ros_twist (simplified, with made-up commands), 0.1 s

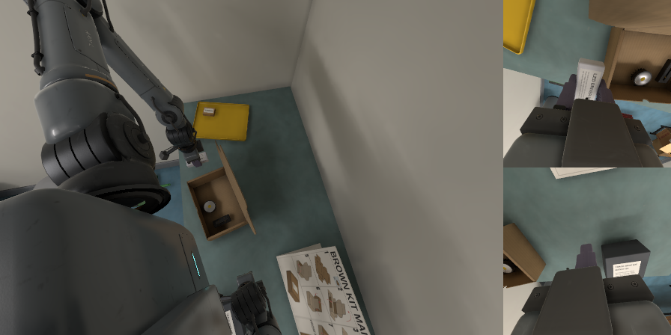R 125 -60 932, 0 0 -100, -10 -99 0, 0. L 110 449 938, 0 0 -100, -8 -100 0, 40. Base. Head 66 69. Camera 183 51 1702, 15 33 -93, 91 -41 0

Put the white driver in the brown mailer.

right_twist: {linear: {x: 0.000, y: 0.000, z: 0.000}, angular: {x: 0.00, y: 0.00, z: 0.00}}
right_gripper: {position: 0.000}
left_twist: {linear: {x: 0.025, y: -0.274, z: -0.024}, angular: {x: 0.02, y: -0.01, z: 0.27}}
left_gripper: {position: 0.037}
cmd_vel: {linear: {x: 0.000, y: 0.000}, angular: {z: 0.00}}
head: {pan: 0.00, tilt: 0.00}
